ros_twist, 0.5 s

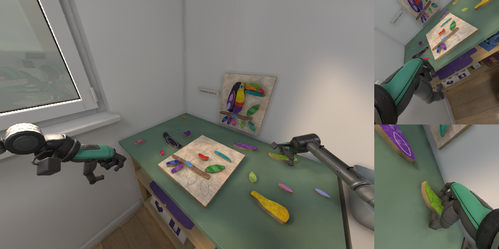R 677 -497 801, -4 -26 -97, 99 -17 0, 29, tips 16 16 107, 16 77 108, 7 44 74, -10 40 66, -21 39 60. L 437 270 945, -1 0 -100, -77 64 1, 17, tips 17 -25 106, 17 -69 108, 6 -43 74, -10 -40 66, -21 -39 60. Base. Camera 167 4 1289, 88 4 -48, 4 -100 -1

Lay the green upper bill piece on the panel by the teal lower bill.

right_twist: {linear: {x: 0.000, y: 0.000, z: 0.000}, angular: {x: 0.00, y: 0.00, z: 0.00}}
right_gripper: {position: 0.019}
right_thumb: {thumb_x: 0.001, thumb_y: 0.015, thumb_z: -0.004}
right_index: {index_x: 0.001, index_y: -0.015, index_z: -0.003}
right_middle: {middle_x: 0.000, middle_y: 0.000, middle_z: -0.005}
right_ring: {ring_x: 0.000, ring_y: 0.001, ring_z: -0.003}
right_little: {little_x: 0.000, little_y: 0.000, little_z: -0.004}
left_twist: {linear: {x: 0.000, y: 0.000, z: 0.000}, angular: {x: 0.00, y: 0.00, z: 0.00}}
left_gripper: {position: 0.017}
left_thumb: {thumb_x: 0.000, thumb_y: 0.000, thumb_z: 0.000}
left_index: {index_x: 0.000, index_y: 0.000, index_z: 0.000}
left_middle: {middle_x: 0.000, middle_y: 0.000, middle_z: 0.000}
left_ring: {ring_x: 0.000, ring_y: 0.000, ring_z: 0.000}
left_little: {little_x: 0.000, little_y: 0.000, little_z: 0.000}
cmd_vel: {linear: {x: 0.000, y: 0.000}, angular: {z: 0.000}}
